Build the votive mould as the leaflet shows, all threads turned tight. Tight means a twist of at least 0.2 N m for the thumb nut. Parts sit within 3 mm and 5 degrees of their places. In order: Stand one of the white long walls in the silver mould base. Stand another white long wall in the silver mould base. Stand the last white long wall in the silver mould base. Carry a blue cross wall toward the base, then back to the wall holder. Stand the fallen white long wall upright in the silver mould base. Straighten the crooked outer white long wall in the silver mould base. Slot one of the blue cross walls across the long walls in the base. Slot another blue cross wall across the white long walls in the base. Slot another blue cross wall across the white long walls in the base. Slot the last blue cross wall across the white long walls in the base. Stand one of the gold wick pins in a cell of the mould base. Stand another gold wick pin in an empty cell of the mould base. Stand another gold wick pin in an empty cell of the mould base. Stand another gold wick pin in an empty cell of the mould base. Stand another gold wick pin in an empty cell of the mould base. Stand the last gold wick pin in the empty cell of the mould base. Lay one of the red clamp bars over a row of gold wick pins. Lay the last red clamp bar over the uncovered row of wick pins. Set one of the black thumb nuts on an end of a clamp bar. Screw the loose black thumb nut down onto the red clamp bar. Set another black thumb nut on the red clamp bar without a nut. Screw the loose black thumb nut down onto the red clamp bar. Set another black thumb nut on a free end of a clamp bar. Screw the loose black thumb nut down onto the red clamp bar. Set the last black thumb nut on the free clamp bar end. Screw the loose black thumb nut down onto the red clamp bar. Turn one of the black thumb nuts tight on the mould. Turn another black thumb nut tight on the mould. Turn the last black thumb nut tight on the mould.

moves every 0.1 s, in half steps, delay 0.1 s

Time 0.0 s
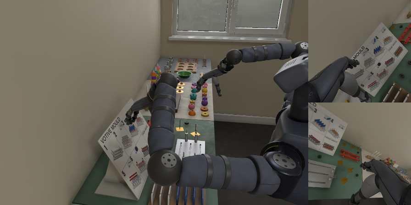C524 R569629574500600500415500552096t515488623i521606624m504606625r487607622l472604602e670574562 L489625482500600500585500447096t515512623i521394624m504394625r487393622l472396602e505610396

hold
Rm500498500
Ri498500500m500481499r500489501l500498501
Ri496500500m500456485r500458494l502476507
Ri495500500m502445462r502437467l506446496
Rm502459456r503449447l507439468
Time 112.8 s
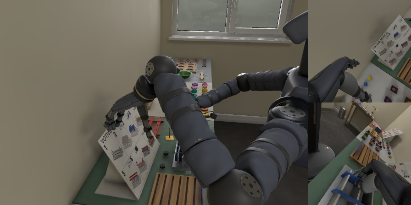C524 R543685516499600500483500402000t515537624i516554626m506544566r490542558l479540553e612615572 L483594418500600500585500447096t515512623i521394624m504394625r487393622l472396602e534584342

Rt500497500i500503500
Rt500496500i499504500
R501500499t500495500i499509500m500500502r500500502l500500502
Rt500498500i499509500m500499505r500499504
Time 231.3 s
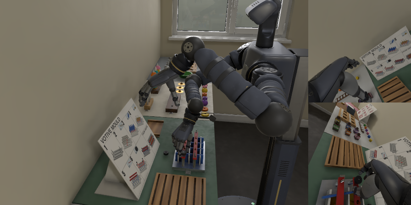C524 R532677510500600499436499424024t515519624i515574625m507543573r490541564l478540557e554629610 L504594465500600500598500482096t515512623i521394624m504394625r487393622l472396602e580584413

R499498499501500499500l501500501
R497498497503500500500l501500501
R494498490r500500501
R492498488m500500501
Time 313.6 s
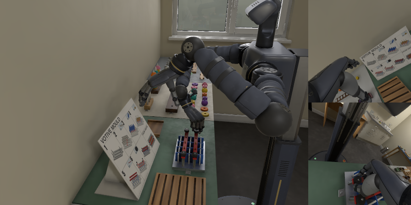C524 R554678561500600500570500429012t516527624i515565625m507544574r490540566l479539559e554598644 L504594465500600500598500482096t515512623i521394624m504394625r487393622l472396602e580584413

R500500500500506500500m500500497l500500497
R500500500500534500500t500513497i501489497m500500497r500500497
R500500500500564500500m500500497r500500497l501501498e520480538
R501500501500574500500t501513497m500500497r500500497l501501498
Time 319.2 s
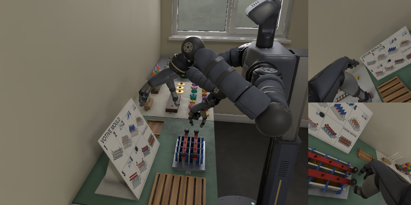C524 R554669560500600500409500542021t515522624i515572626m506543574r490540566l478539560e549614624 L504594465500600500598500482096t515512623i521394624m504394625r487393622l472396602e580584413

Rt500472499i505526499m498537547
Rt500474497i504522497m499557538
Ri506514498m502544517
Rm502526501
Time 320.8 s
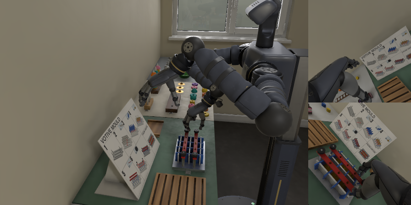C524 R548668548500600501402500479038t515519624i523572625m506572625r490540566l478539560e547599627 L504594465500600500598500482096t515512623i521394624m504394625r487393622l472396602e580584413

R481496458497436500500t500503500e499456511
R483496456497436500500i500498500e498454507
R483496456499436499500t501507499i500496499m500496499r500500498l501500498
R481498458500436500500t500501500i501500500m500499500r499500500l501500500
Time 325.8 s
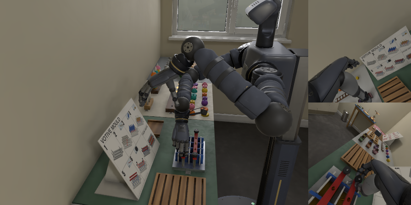C524 R532678511500600499490499401016t513532624i524563625m504563625r490542556l478542551e549620612 L504594465500600500598500482096t515512623i521394624m504394625r487393622l472396602e580584413

R501498501501516499500
R503498503501532499500
R504498502500540500500
R504498502500540500500
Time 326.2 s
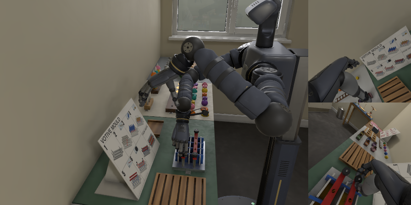C524 R532678511500600500475500403015t513533623i524563625m504563625r490542556l478542551e550622613 L504594465500600500598500482096t515512623i521394624m504394625r487393622l472396602e580584413

R504498502500540500500
R503498500500538500500t506532485i496480492m502482491r500501500
R503498500500524500500
R503498500500510500500
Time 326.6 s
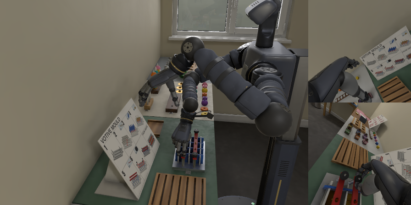C524 R532678511500600499450500413016t514533624i524564625m505563625r490542556l478542551e552626612 L504594465500600500598500482096t515512623i521394624m504394625r487393622l472396602e580584413

hold
hold
R506498500501516501500
R507498499501532501500
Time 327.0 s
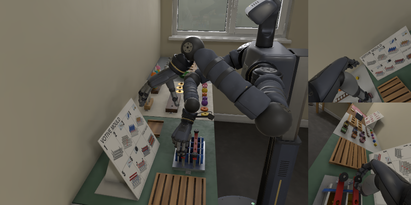C524 R532678510500600499447499415017t515532624i524564625m507563625r490543556l478542551e553627612 L504594465500600500598500482096t515512623i521394624m504394625r487393622l472396602e580584413

R507498499500538500500
R507498499500540500500
R507498499501540499500
R506498498501538499500
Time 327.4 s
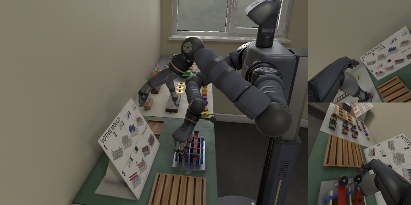C524 R532678510500600499425499434017t515532624i524564625m507564625r490543556l478542551e556632608 L503594465500600500598500482096t515512623i521394624m504394625r487393622l472396602e580584413

R506498498500524500500
hold
hold
R506498498501516499500
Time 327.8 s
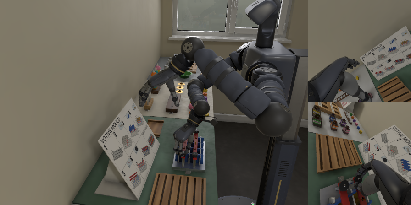C524 R532678510500600499417499445017t515532624i524564625m507564625r490543556l478542551e557634605 L504594465500600500598500482096t515512623i521394624m504394625r487393622l472396602e580584413

R507498496501532499500
R507498496500538500500
R506498495500540500500
R506498495500540500500e509510459
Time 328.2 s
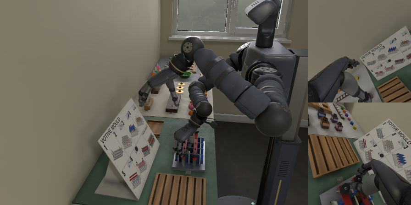C524 R532678510500600500406500465017t515532624i524564625m507564625r490543556l478542551e559637599 L504594465500600500598500482096t515512623i521394624m504394625r487393622l472396602e580584413

R506498495500536500500
R506498495500522500500
hold
hold
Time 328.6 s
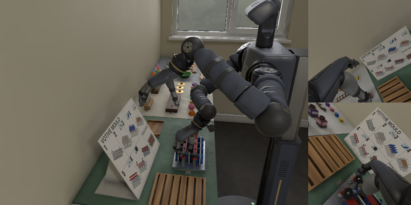C524 R532678510500600500401499485017t514532624i524563625m507564625r490543556l478542551e561639595 L504594465500600500598500482096t515512623i521394624m504394625r487393622l472396602e580584413

R504498496501508499500
R506498495501516499500
R506498495500520500500
R506498495499518499500
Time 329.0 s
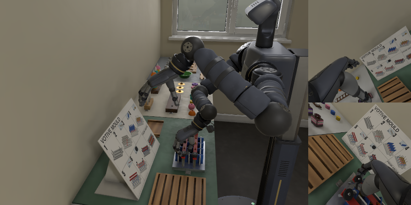C524 R532678510500600500400500493017t514532624i524564625m507564625r490543556l478542551e562639592 L504594466500600500598500482096t515512623i521394624m504394625r487393622l472396602e580584413

R504498496499512499500
hold
hold
R503498497t504525490i498485495m499485493
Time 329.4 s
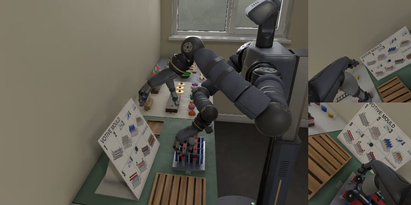C524 R532678510500600499400500501017t514532624i524564625m507564625r490543556l478542551e562640590 L504594466500600500598500482096t515512623i521394624m504394625r487393622l472396602e580584413

R500498500t501509498i499495499m500495498
R499496499t500499500i500501500m500501500
R499496499500492500500t500498500i499502500m500502500
R500498500500456500500t500498500i500503500m500503500e481484539
R501500501500416500500t500497500i500504500m500504500
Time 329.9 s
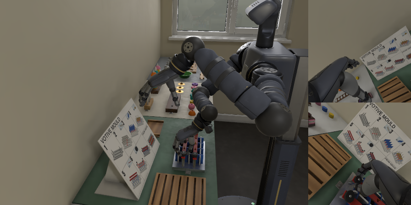C524 R532678510500600499400500495022t514529624i524565625m507566625r490543556l478542551e561639594 L504594465500600500598500482096t515512623i521394624m504394625r487393622l472396602e580584413

R500500503500396500500t500494500i500504500m500505500r500499502l500498504
R500500503500392500500t500495500r500498506l500499503e466452579
R500500503500394500500m500501500r500499504l501498506
R500500503500398500500t501500500l501499503
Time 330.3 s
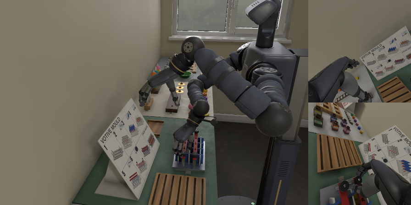C524 R532678510500600500430500429032t514523624i524569625m507571625r490541560l478540554e554629609 L504594466500600500598500482096t515512623i521394624m504394625r487393622l472396602e580584413

R499500501499406499500r500500502l500500502
R499498501499414499500l500500502
R499500501499418499500r500500502l501499503e480458486
R497498500499420499500r500500502
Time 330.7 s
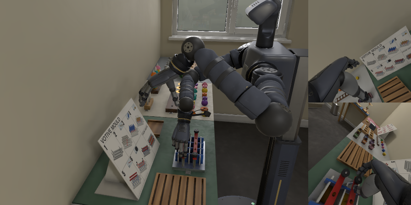C524 R532678510500600501489501401031t515524624i524570625m507570625r490541562l478539557e549618611 L504594465500600500598500482096t515512623i521394624m504394625r487393622l472396602e580584413

R499498499499422499500r500500502l501500502e501508459
R500500500499414499500r500500502
R500502500499402499500
R501500499497418500500r500499501
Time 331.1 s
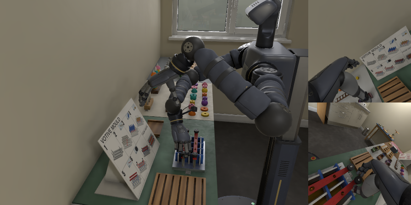C524 R532678510500600500548500412031t515524624i524570625m507570625r490541565l479539560e549620598 L504594465500600500598500482096t515512623i521394624m504394625r487393622l472396602e580584413

R501500499499458501500r500499501
Rt500505500i500495500m500495500
hold
Ri500495500m500495500
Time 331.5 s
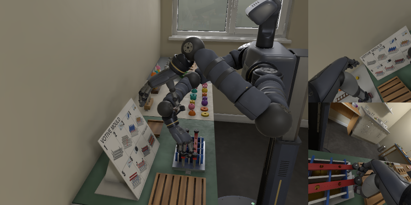C524 R532678510500600500571500429026t515526624i524567625m507568625r490540566l479539560e549619593 L504594465500600500598500482096t515512623i521394624m504394625r487393622l472396602e580584413

Rt500504500i500495500m500495500
Rt500504500i500495500m500499500
Rt500499500i500497500
Rt501514496i499495498m499493497r500500499l500500499
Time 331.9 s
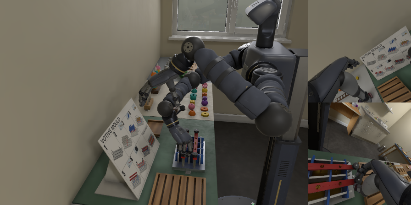C524 R532678510500600500570500429021t515528625i524563626m507565626r490540566l479539560e549619593 L504594465500600500598500482096t515512623i521394624m504394625r487393622l472396602e580584413

Rt502527490i498489495m499486494r500500497l500500497
Ri498488495
Rt502526490i498487495r500500497l501500497
Rt502526490m500487495r500500497l501501497
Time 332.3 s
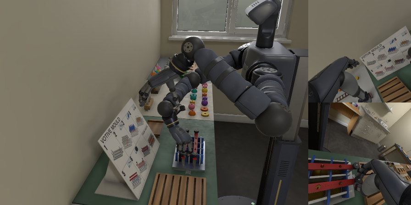C524 R532678510500600500570500429017t516530624i524562625m506563625r490540563l479539557e549619593 L504594465500600500598500482096t515512623i521394624m504394625r487393622l472396602e580584413

Rt502527490i498486496
Rt502528489m499486494r500500497l500500498
Ri497486495r500501497l500500498
Rt503529488l500500498
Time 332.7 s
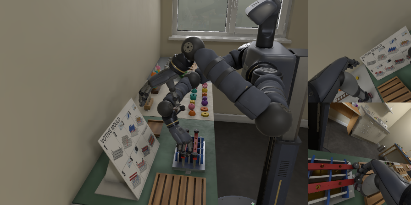C524 R532678510500600500570500429017t515530624i524562625m506563625r490540559l479540554e549619593 L504594465500600500598500482096t515512623i521394624m504394625r487393622l472396602e580584413

Rt503530487i497485494m500486493r500501498l500501498
Rt503531487m500485493r500501498
R500500500500508500500l500501499
R498500504500524500500t503532486i497484494r499501499l500501499
R498500504500536500500t504534484i497483493m499484492r499501499
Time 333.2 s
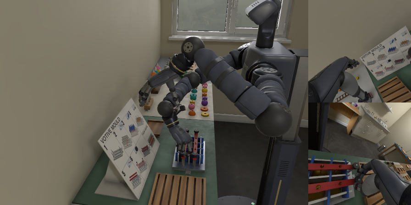C524 R532678510500600500567500426017t515530624i524561625m506563625r490542557l478541552e549620596 L504594465500600500598500482096t515512623i521394624m504394625r487393622l472396602e580584413

R498500504500540500500t505534484m499483492e496500541
R498500504500540500500t506534484i497482493m499482492r500501499
R500500503500540500500
R500500503500540500500
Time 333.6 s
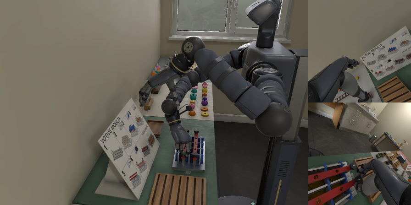C524 R532678510500600500543500410016t514532624i525561625m506564625r490543556l478542551e549620604 L504594465500600500598500482096t515512623i521394624m504394625r487393622l472396602e580584413

R500500503500540500500
R500500503500532500500
hold
hold
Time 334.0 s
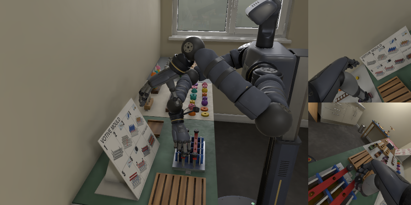C524 R532678511500600499520499402016t514532623i525561625m505564625r490543556l478541551e549620609 L504594465500600500598500482096t515512623i521394624m504394625r487393622l472396602e580584413

Rt507533485m500481491
hold
R500500503501510501500
R500500503501524501500i495481492e496488514
R501500504500536500500
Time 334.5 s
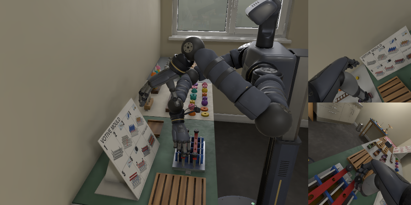C524 R532678510500600499514499401016t514532624i525561625m507564625r490543556l478541551e549619610 L504594465500600500598500482096t515512623i521394624m504394625r487393622l472396602e580584413

R501500504501540499500
R500500503501540499500
R501500504501540501500
R501500504501532501500
